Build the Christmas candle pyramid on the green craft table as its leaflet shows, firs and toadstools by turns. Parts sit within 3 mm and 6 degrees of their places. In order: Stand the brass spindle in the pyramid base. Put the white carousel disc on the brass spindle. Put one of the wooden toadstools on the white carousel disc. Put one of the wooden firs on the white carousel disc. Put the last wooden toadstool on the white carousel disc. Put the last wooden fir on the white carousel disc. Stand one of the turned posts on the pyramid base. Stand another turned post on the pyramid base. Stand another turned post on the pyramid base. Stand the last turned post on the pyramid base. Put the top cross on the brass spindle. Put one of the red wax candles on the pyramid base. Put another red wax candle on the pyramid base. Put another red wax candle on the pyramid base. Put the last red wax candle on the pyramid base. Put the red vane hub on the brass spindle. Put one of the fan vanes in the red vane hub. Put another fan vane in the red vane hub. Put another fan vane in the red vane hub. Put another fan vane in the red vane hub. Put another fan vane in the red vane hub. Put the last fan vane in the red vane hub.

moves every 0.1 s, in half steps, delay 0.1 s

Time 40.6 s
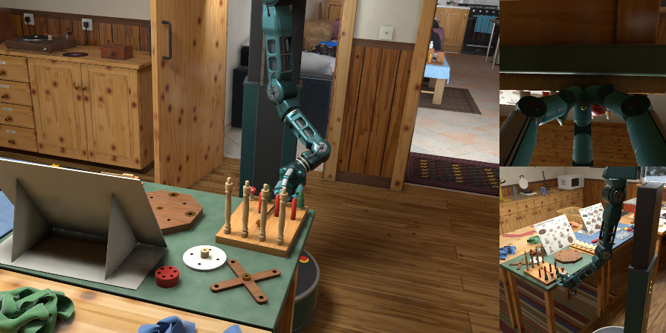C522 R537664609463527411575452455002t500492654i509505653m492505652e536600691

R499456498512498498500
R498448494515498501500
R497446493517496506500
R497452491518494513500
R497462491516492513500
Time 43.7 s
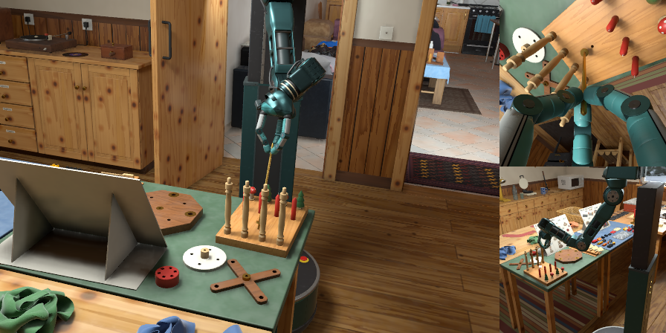C522 R522612574488595470597517514003t500491652i509505653m491505652e536586653

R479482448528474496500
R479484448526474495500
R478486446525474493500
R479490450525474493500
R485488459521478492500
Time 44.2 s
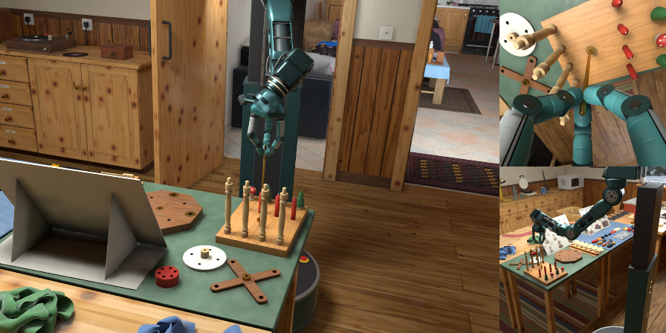C522 R517608561497600493591505540003t500491652i509505653m491505652e531571635

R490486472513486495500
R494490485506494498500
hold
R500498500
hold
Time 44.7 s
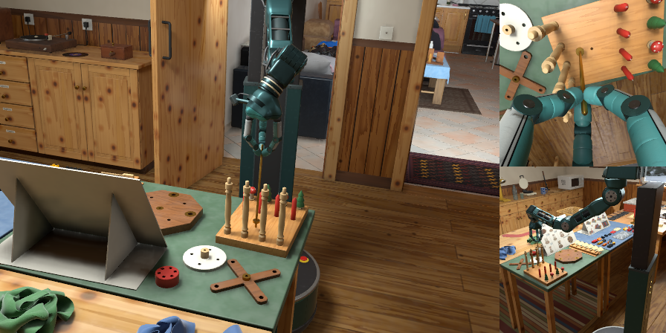C522 R516607557500600500589500546003t500491652i509505653m491505652e530564630

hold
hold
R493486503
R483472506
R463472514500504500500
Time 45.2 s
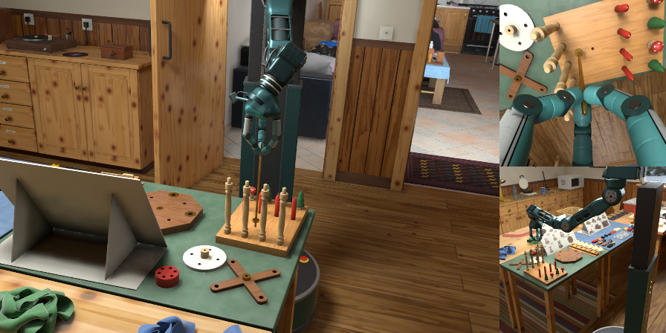C522 R514604558500600500589500546003t500491652i509505653m491505652e529564630

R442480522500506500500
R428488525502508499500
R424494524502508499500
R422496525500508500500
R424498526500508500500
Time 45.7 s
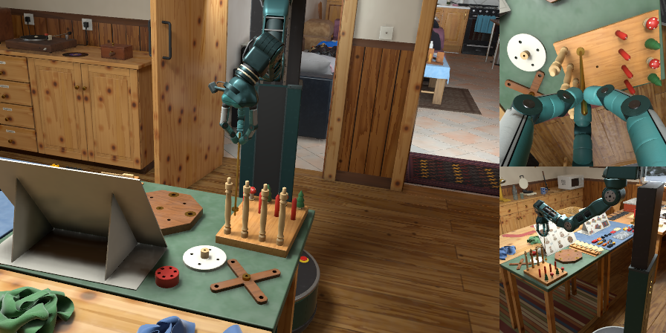C522 R496601564500600500592500540003t500491652i509505653m491505652e520567632

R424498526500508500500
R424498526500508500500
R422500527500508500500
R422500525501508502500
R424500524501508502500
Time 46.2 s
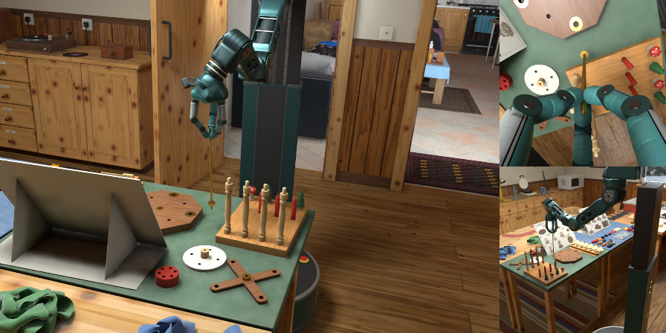C522 R476601571500600500594500533003t500491652i509505653m491505652e510568635

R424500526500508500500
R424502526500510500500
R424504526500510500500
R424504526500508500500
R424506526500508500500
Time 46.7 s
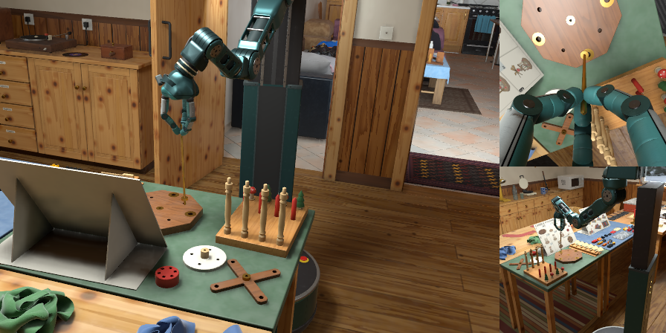C522 R456602577501600500597499526003t500491652i509505653m491505652e499567638

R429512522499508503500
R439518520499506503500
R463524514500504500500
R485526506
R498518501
